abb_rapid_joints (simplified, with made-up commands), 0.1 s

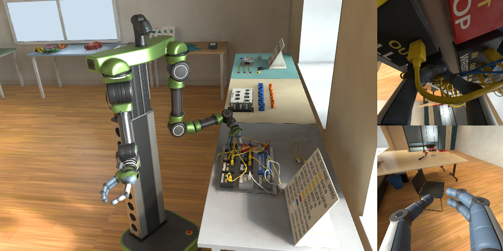R joints 38 7 128 0 -63 100, 463 -632 348, 16 -93 -34, -98 -20 8, 25, tips 0 -21 146, 12 20 147, -12 20 147. L joints 57 -12 110 59 -84 139, 373 372 54, 25 -49 -83, 97 10 23, 0, tips 0 10 144, 12 3 141, -12 -16 147. Torso joints 670. Base. Camera 1405 -1215 1147, -60 68 -43, 77 64 -6
T_ROB_R: MoveAbsJ [37.9,7.0,127.8,-0.1,-63.1,99.6], v10, fine, tool0;
T_ROB_R: g_MoveTo 24.5;
T_ROB_R: Set_thumb [0.0,-21.3,145.7];
T_ROB_R: Set_index [11.5,20.3,146.6];
T_ROB_R: Set_middle [-11.5,20.4,146.5];
T_ROB_L: MoveAbsJ [56.7,-11.5,110.2,58.9,-83.8,139.1], v10, fine, tool0;
T_ROB_L: g_MoveTo 0.0;
T_ROB_L: Set_thumb [0.0,10.2,144.2];
T_ROB_L: Set_index [11.5,2.7,140.9];
T_ROB_L: Set_middle [-11.5,-16.3,146.8];
Set_torso [670.4];
Set_base [0.0,0.0,0.0];

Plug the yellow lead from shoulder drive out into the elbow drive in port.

T_ROB_R: MoveAbsJ [37.9,7.0,127.8,0.0,-63.1,99.6], v20, fine, tool0;
T_ROB_L: MoveAbsJ [56.8,-11.8,110.4,58.8,-83.8,138.9], v20, fine, tool0;
T_ROB_L: Set_thumb [0.0,11.1,144.2];
T_ROB_L: Set_index [11.5,1.6,140.3];
T_ROB_L: Set_middle [-11.5,-14.7,145.9];
